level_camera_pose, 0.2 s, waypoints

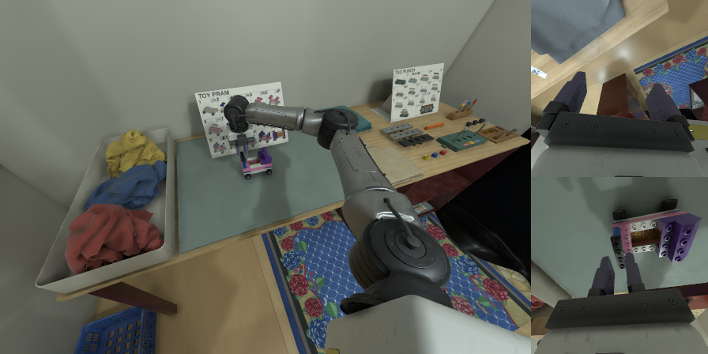R -96 454 573, -1 100 1, 95 0 30, 21. L -354 293 -420, 0 100 0, 36 0 93, 94. Head -69 47. Camera 599, 0 73 68, 100 0 0
R476614393499600501595500530021 L412573145500600500536500593094 E500500

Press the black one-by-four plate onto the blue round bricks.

R477604392500600501595500530061 L411573145
